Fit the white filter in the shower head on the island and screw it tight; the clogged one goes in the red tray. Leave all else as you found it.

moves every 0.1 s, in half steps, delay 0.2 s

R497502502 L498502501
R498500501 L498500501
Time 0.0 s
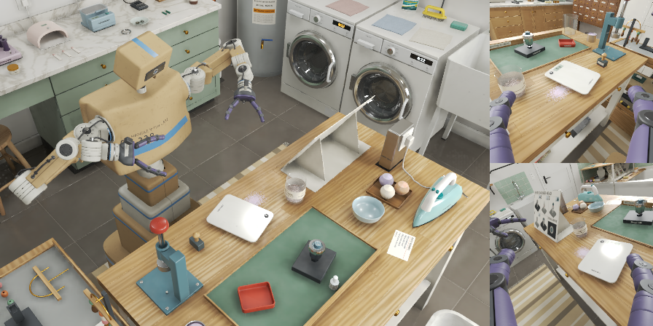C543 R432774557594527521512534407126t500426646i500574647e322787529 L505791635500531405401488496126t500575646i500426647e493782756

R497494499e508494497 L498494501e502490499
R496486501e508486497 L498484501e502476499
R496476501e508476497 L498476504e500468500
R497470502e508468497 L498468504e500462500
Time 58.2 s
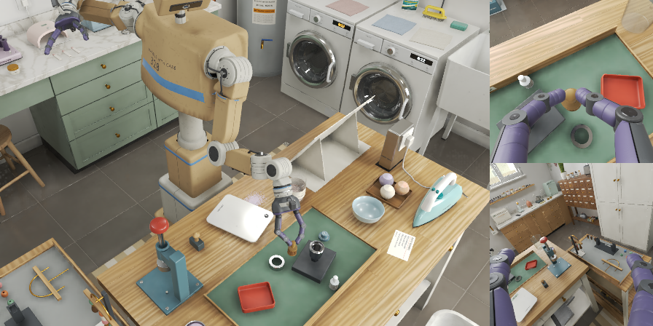C543 R353697610516527405406534493126t500426646i500574647e330713718 L540800482519576438404500471010t500512646i500486646e486778566

L423554450497522501500e481494490
L432570456497524501500
L448580465500522500500
L468578478500518500500
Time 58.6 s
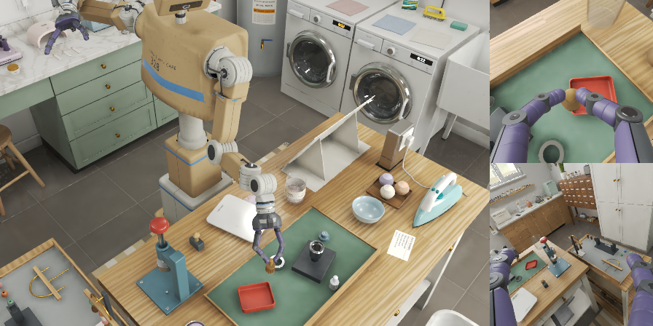C543 R353697610516527405406534493126t500426646i500574647e330713718 L522808470510576435401500486010t500513646i500486646e484778566

L487564490499512502500
L498538499497506501500
L502516501
hold
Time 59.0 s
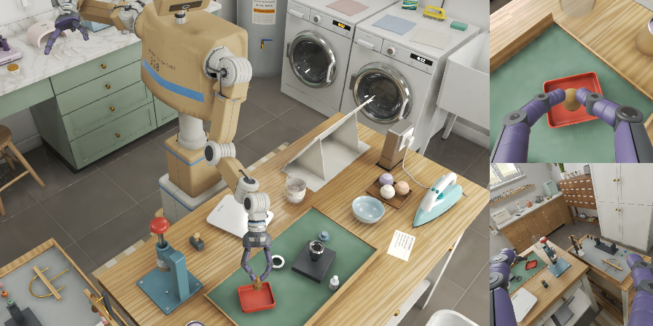C543 R353697610516527405406534493126t500426646i500574647e330713718 L514824465501576435400500499010t500513646i500486646e482777563

hold
L502504501
L502510501
L504522502
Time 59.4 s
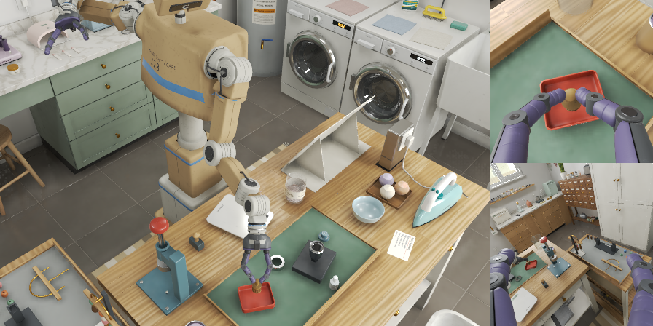C543 R353697610516527405406534493126t500426646i500574647e330713718 L514825465501575434400500499010t500513646i500486646e482777563

L504532502
L502536501
L502534501
L502526501
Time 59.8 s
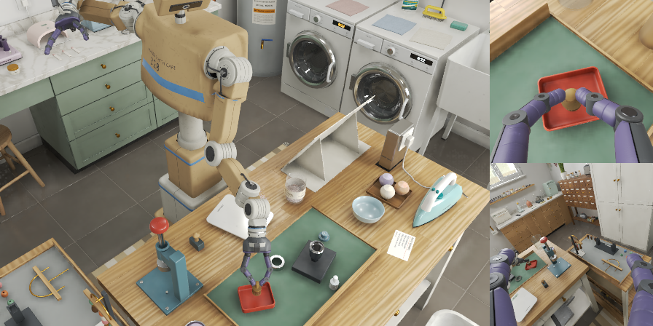C543 R353697610516527405406534493126t500426646i500574647e330713718 L514829465501575434400500499010t500512646i500486646e483777563

L501518503
L501510503
hold
hold
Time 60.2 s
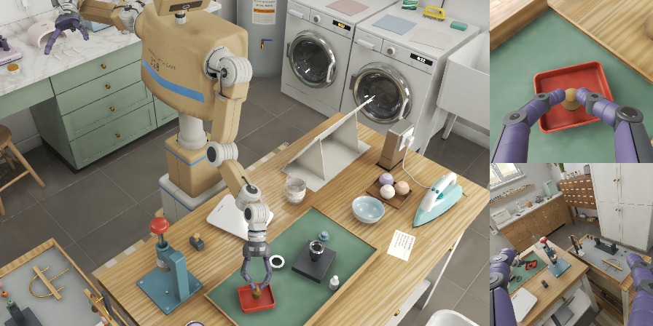C543 R353697610516527405406534493126t500426646i500574647e330713718 L514834465501575434400500499010t500513646i500486646e484777563

Lt500494498i500511496
L502502501500502500500t500498499i500504499
L502500501t500501500i500499500
L502496501500500500500t500503500i500497500
L500478500500496500500t500505500i500495500
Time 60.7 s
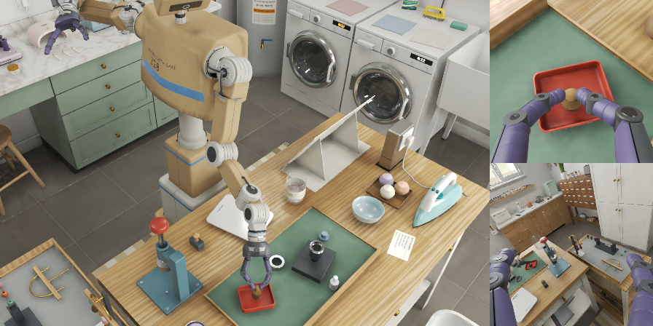C543 R353697610516527405406534493126t500426646i500574647e330713718 L514834465501575434400500499010t500513646i500486646e484777563

L504460502500492500500t500518500i500482500
L518446503500480500500t500517500i500484500
L536442507500466500500
L562452513499456502500
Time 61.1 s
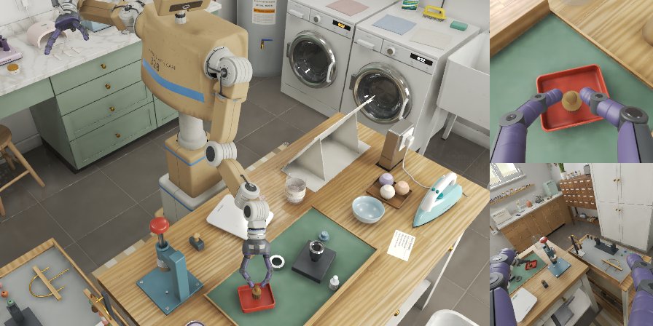C543 R353697610516527405406534493126t500426646i500574647e330713718 L514829465502575434400500497025t500521646i500480646e483777563

L584468518499450502500
L601486519498446499500
L605498518499444497500
L605506518501444498500
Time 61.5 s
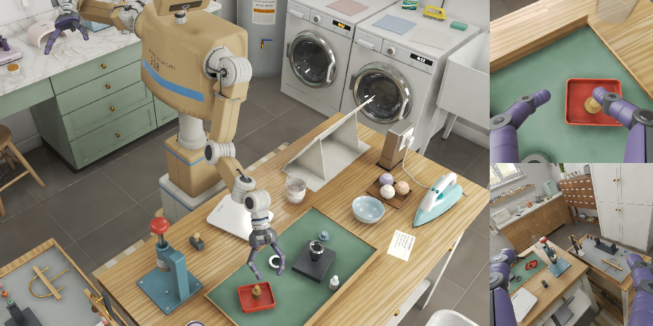C543 R353697610516527405406534493126t500426646i500574647e330713718 L528819468522575438406499465049t500533646i500468646e484777563

L605510518501444498500e538486455
L605512518501446498500
L605512518501446498500
L603510517501446498500
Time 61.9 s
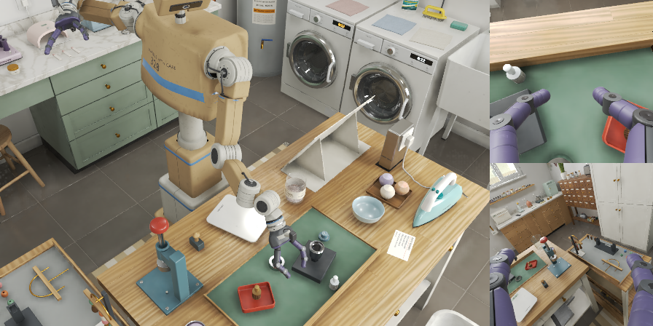C543 R353697610516527405406534493126t500426646i500574647e330713718 L547819471542575449423499436049t500533646i500468646e489776557

L594510518501450498500
L576508515501460498500
L554504510500472500500
L529502508500484500500
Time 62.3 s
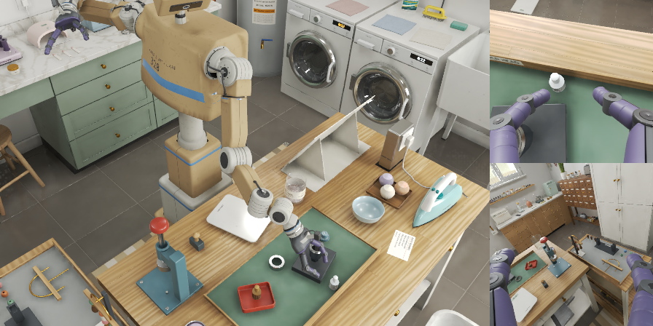C543 R353696610516527405406534493126t500426646i500574647e330713718 L568821475558574467452499413049t500533646i500468646e498769546

hold
hold
hold
L507512499t500495500i500505500
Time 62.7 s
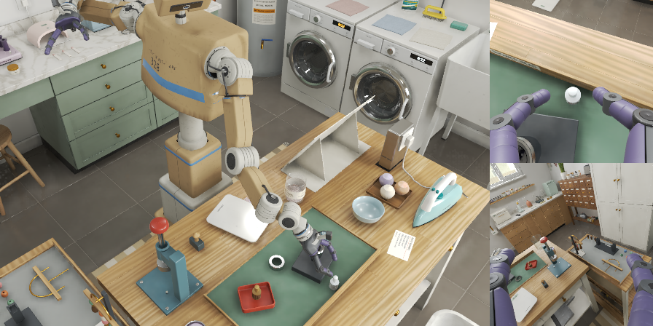C543 R354696610516527405406534493126t500426646i500574647e330713718 L575822476562574475464499407049t500533646i500468646e502765540

L515524495
L520536493t500495500
L520544493t500495500i500505500
L515544495t500495500i500504500
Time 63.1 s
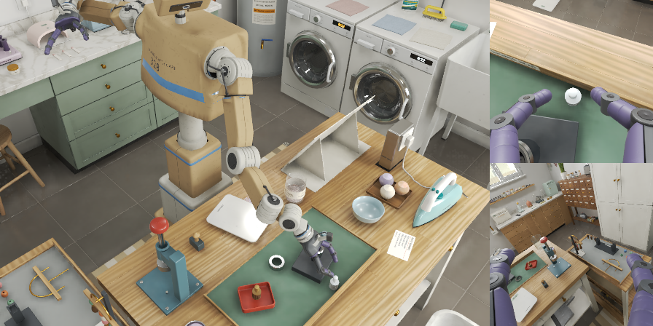C543 R353697610516527405406534493126t500426646i500574647e330713718 L576824476562574475464500407042t500530646i500471646e504764539

L507538499500500500500t500495500i500504500
L502528501t500495500i500504500
L500520500t500495500i500504500
L502514501t500495500i500504500
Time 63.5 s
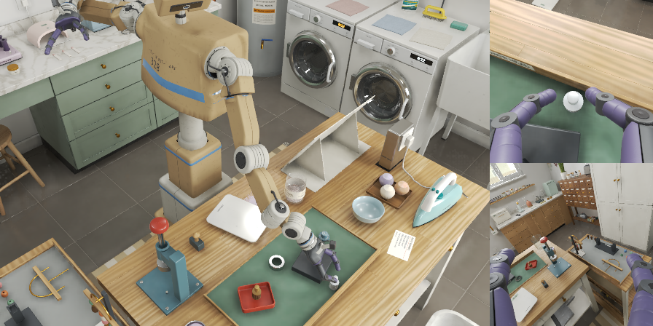C543 R354696610516527405406534493126t500426646i500574647e330713718 L579832475563574476464500407032t500524646i500475646e510759536

L502510501t500495500i500504500
Lt500495500i500504500
Lt500495500i500504500
L500502500t500495500i500504500
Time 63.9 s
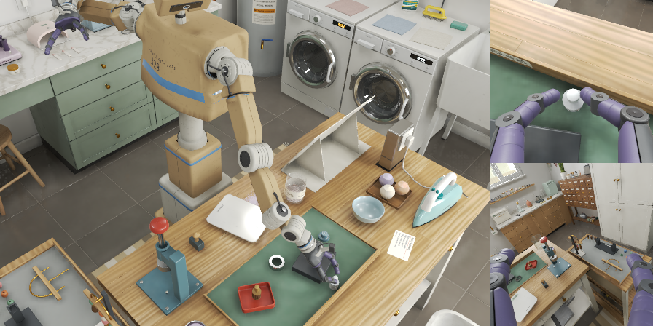C543 R354697610516527405406534493126t500426646i500574647e330713718 L579835475563574476464500407021t500518646i500480646e513757535

Lt500495500i500504500
Lt500497500i500504500
Lt500497498i500505498
Lt500494497i500510496
